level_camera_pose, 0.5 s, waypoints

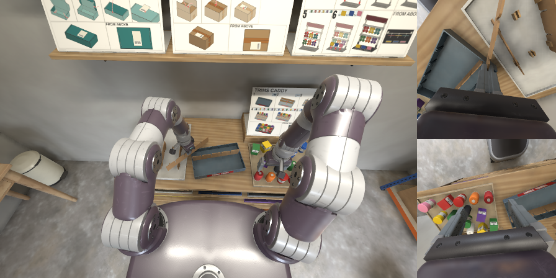R 288 706 318, 0 100 0, -100 0 4, 94. L -117 819 472, 4 100 3, -65 0 76, 2. Base. Camera 1753, 0 82 57, 100 0 0
R572676330500600500400500504094 L471705368504600503435500576002 B500500500

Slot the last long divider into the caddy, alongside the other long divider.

L515705359507600501481501598000
